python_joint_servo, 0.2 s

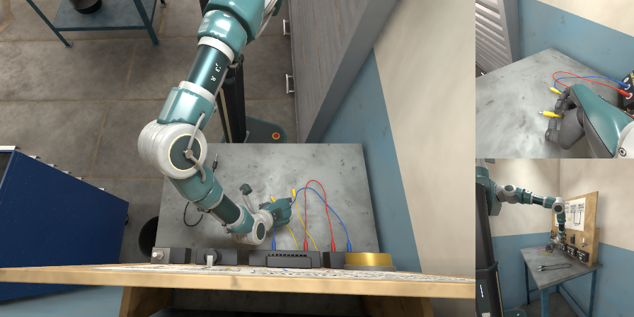R joints -34 79 -22 78 159 -43 -98, 237 -436 847, -21 29 -93, 82 57 0, 12, tips 18 28 106, 18 66 108, 6 44 74, -10 40 66, -22 39 60. Torso joints 866. Base. Camera 232 -627 1705, -18 32 -93, 93 36 -5
arm.servo_j([-0.590, 1.373, -0.388, 1.357, 2.783, -0.756, -1.708])
arm.gripper.move(0.012)
arm.move_thumb(0.018, 0.028, 0.106)
arm.move_index(0.018, 0.066, 0.108)
arm.move_middle(0.006, 0.044, 0.074)
arm.move_ring(-0.010, 0.040, 0.066)
arm.move_little(-0.022, 0.039, 0.060)
torso.move(0.866)
base.move(0.000, 0.000, 0.000)

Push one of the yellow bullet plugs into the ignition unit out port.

arm.servo_j([-0.478, 1.320, -0.443, 1.296, 2.692, -0.836, -1.643])
arm.move_thumb(0.017, 0.028, 0.106)
arm.move_index(0.017, 0.066, 0.108)
arm.move_ring(-0.010, 0.041, 0.066)
arm.move_little(-0.021, 0.039, 0.059)
